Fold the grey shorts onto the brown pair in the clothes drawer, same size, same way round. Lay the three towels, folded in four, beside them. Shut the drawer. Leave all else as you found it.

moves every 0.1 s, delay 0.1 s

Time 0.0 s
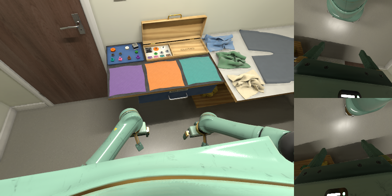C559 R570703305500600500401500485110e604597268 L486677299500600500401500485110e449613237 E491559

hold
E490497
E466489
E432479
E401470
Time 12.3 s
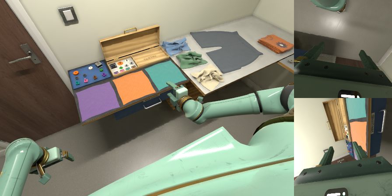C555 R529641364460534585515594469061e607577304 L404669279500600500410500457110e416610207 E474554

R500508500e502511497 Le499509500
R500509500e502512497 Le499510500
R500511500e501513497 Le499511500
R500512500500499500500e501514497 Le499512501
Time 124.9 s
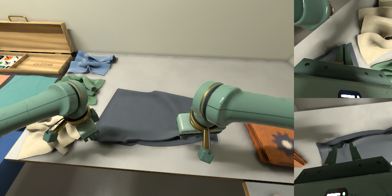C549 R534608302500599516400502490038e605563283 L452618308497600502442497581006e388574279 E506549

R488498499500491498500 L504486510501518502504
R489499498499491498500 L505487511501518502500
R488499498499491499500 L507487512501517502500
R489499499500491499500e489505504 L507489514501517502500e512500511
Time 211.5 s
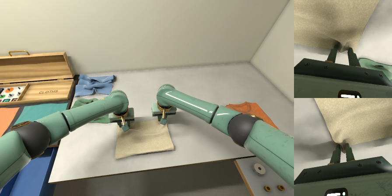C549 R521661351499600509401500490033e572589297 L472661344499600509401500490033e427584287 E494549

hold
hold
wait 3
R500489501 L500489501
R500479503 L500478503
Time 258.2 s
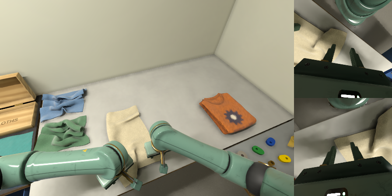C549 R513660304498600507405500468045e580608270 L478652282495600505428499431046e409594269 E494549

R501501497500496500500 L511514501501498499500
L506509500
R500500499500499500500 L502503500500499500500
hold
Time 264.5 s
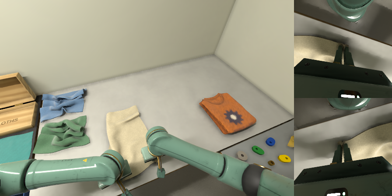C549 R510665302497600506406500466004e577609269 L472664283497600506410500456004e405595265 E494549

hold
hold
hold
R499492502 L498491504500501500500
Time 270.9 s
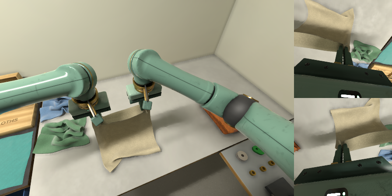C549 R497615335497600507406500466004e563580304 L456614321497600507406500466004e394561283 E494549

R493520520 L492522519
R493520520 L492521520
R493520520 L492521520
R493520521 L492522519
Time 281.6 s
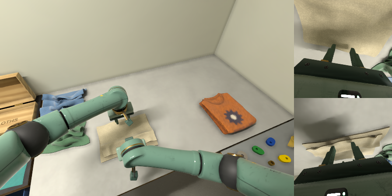C549 R482659313483588544406500466049e563607276 L470657347495599513406500466046e426584287 E494549

R500506500 L500508501
R500508500 L500509501
R500508500 L500509500
R500508500 L500509500
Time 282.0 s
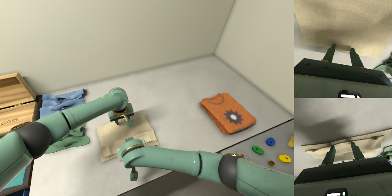C549 R482662313484588544406500466049e562608275 L470660348495599513406500466046e429585287 E494549

R500507500 L499509500
R500504500
L500502500
hold
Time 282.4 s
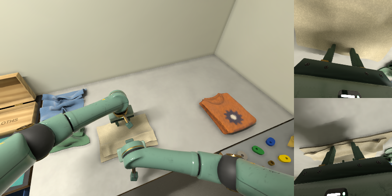C549 R482663313483588544406500466049e562608275 L470663348495599513406500466046e430586287 E494549

hold
R500499499500500500500
R501496499
R501496498501500500500 L500500500
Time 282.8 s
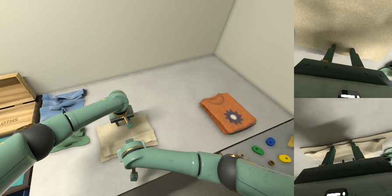C549 R482662313484588545406500466049e562608275 L470663348495599513406500466046e430586287 E494549

R501497498
R501499498501500501500
R501502498501500501500
R500505498
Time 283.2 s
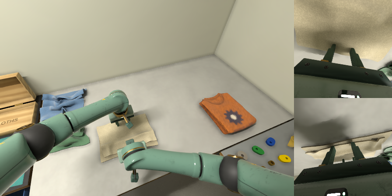C549 R483662312483587546406500466049e563608274 L470663348495599513406500466046e430586287 E494549

R500506498501500500500
hold
hold
hold
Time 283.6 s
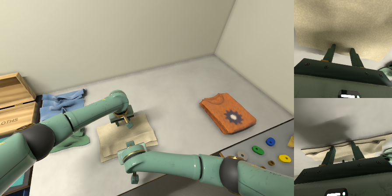C549 R483664312483587547406500465049e563608274 L470663348495599513406500466046e430586287 E494549

R500501500500500500495 L500500500500500500495
hold
hold
L500501500
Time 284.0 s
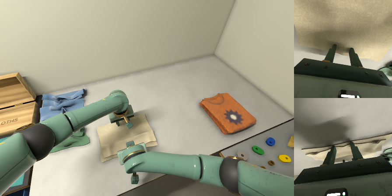C549 R483664312483586547406500465045e563608274 L470663348495599513406500466041e430586287 E494549

R500501500500500500494 L500501500500500500495
hold
hold
R501501500499500500495 L500500500500500500496
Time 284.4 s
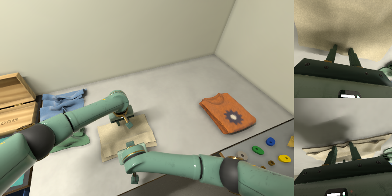C549 R483664312483586547406500465039e563608274 L470663348495599513406500466036e430586287 E494549

hold
hold
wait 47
R500501500500500500495 L500501500500500500494
hold
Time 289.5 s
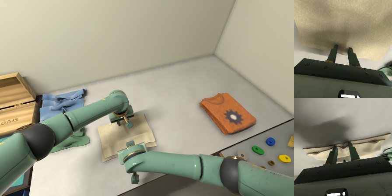C549 R483664312482587547406500465034e564608274 L470663348495599513406500466031e430586287 E494549

hold
hold
R500501500500500500494 L500500500500500500496
hold
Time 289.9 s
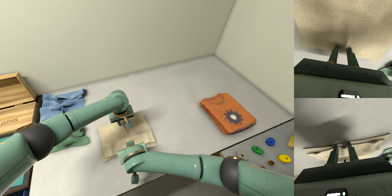C549 R483664312482586547406500465023e564608274 L470663348495599513406500466023e430586287 E494549

hold
R500501499500500500495 L500501500500500500495
hold
hold
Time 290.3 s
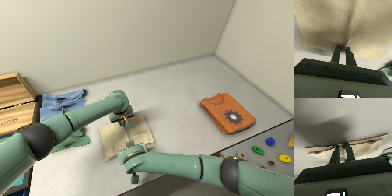C549 R483664312482586548406500465018e564609274 L470663348495599513406500466018e430586287 E494549

R501501500499500500494 L500500499500500500495
hold
L500501500
R500501500500501500496 L500501500500500500496
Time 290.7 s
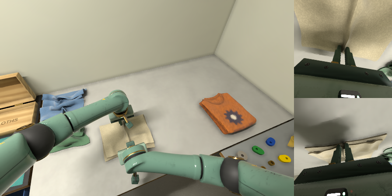C549 R483664312482586547406500465013e564608274 L470663348495599513406500466013e430586287 E494549

hold
hold
L500501500500500500497
L500500500500500500495
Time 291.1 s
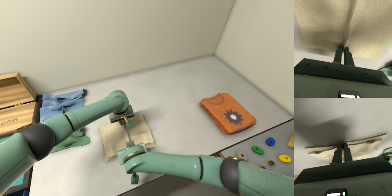C549 R483664312482586548406500466009e564609274 L470663348495599513406500466005e430586287 E494549

hold
hold
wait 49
R500495500e501498504 L500495500
R500489500 L500489500
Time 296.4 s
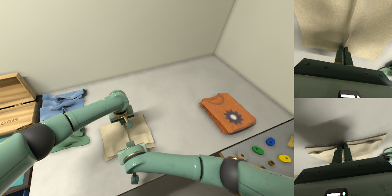C549 R483663312482586547406499466008e564608274 L470662348495599513406500466004e429585287 E494549

R501486500500500499495 L500485500e493493504
R501485499 L500485499e493492504
R500485500 L500485500
R500486500 L500486500
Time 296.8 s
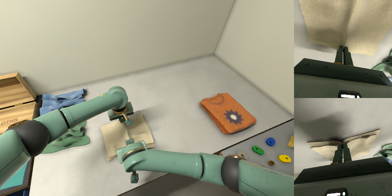C549 R483656312483586547406500466006e564608275 L470655348495599513406500466004e426583288 E494549

R499486500 L500485500
R500486500 L500486500
R500491499 L500491500
hold
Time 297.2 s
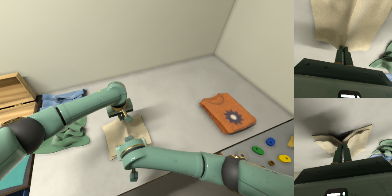C549 R483652312483587547406500466006e564608274 L470651348495599513406500466004e424581289 E494549

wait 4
L501500499
hold
hold
hold
R500494500 L500494500
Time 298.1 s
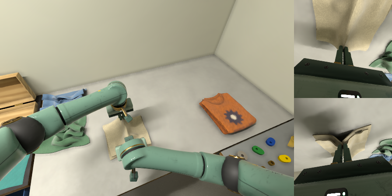C549 R483652312483586547406500466006e564608274 L470651348495599513406500466004e425581289 E494549

R500490500 L500490500
R500488499 L500488500
R500489499e500499503 L500489499
R500493500 L500493500
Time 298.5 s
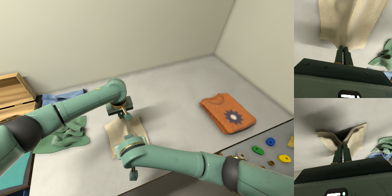C549 R483646312483586548406500466006e563608275 L470646348495599513406500466004e423579289 E494549

L500497500
hold
hold
hold
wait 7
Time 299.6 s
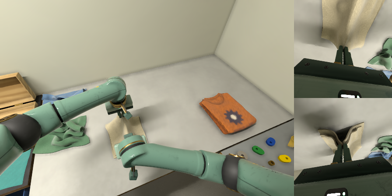C549 R483647312483586547406500466006e563608275 L470645348495599513406500466004e423579289 E494549

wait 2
R500488499 L500489499
R500477498 L500478499
R500474498 L500474498
R501476497500500500500 L501475497
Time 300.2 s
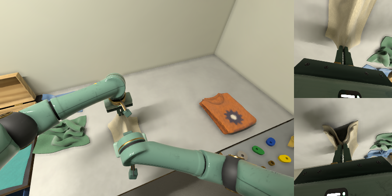C549 R483638311483586547406500466006e562608274 L470637347495599513406500466004e421576290 E494549

R502477496e496500499 L502477496
R501478496 L502477496
R501478495 L502478495
R502479493 L502479494
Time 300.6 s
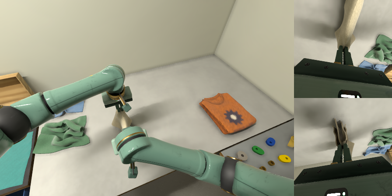C549 R484628309483587547406500466006e560609273 L471627345495599513406500466004e418572292 E494549

R503481492 L502480493
R503482492 L503481492
R503482491500500500500 L504483491
R503484491e491504490 L503485491
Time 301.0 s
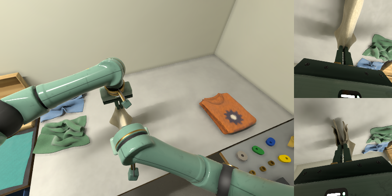C549 R485621306482587547406499465006e555611268 L472620342495599513406500466004e416568293 E494549

R502491494 L501490494
hold
hold
hold
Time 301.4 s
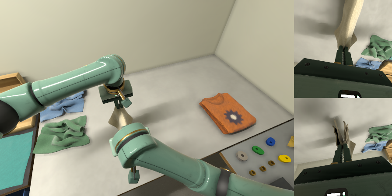C549 R485619305483587547406500466006e554611266 L472618341495599513406500466004e415567293 E494549

hold
hold
hold
hold
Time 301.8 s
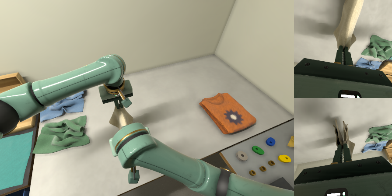C549 R485619305483587547406500466006e554611267 L472618341495599513406500466004e415567293 E494549

hold
hold
hold
hold
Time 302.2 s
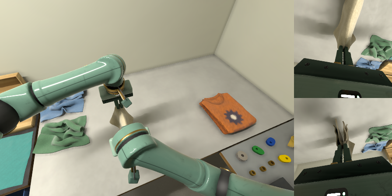C549 R485619305483587547406500466006e554611267 L472618341495599513406500466004e415567293 E494549

hold
hold
B499501499
B494503500
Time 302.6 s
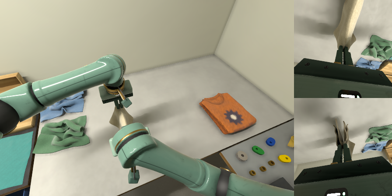C549 R485619305483587547406500466006e554611266 L472618341495599513406500466004e415567293 E494549

R500499499 B485505500
B476509500
B468512500
B460515500
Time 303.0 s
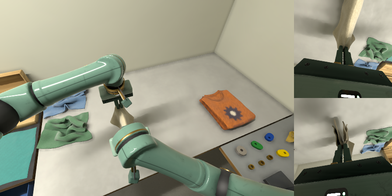C549 R485619305483587547406500466006e554611266 L472618341495599513406500466004e415567293 E494549

B454517501
B450519501
L500499498 B447520500
B444521500
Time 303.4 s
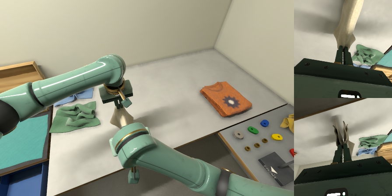C549 R486619305483587547406500466006e554611267 L472618341495599513406500466004e415567293 E494549

B443521501
B445521501
B448520500
B452518500
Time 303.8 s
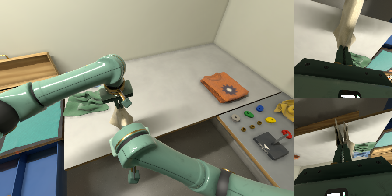C549 R486619305483587547406500466006e554612267 L472618341495599513406500466004e415567293 E494549

B457516500
B463514500
B471511501
B479508501
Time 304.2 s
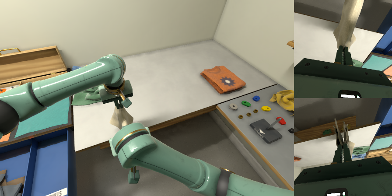C549 R486619305483586547406500466006e555612268 L472618341495599513406500466004e416567295 E494549

B489504500
B496502500
B498505500
B497511500
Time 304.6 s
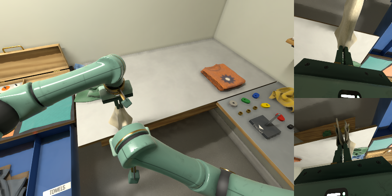C549 R485619304482587547406499466006e553611266 L472618340495599513406500466004e414567293 E494549

B496517500
B495523500
B493529500
B492534500
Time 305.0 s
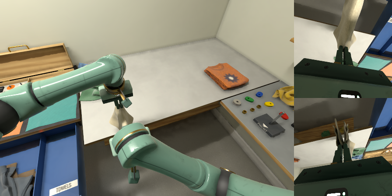C549 R485619305482587547406500466006e555611267 L472618341495599513406500466004e417567293 E494549

B491538500
B489541499
B488544499
B488547500
